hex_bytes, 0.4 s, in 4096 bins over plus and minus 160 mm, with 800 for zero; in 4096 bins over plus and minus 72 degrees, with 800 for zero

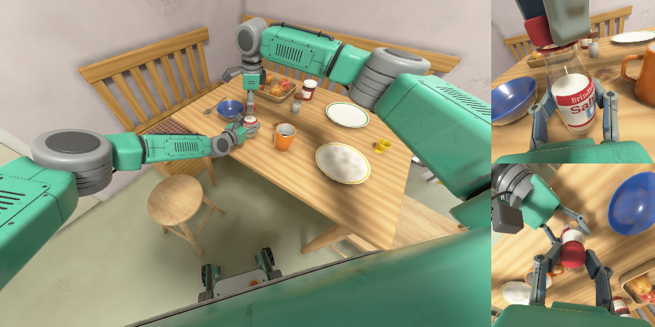R 18 370 547, 0 100 1, 1 -1 100, 39. L 24 457 555, 57 18 80, 81 0 -58, 56. Base. Head -14 53. Camera 516, 0 80 60, 100 0 0

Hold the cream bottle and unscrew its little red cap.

7FE8038008087F5612BEC8028037FC800800800963800800800800800
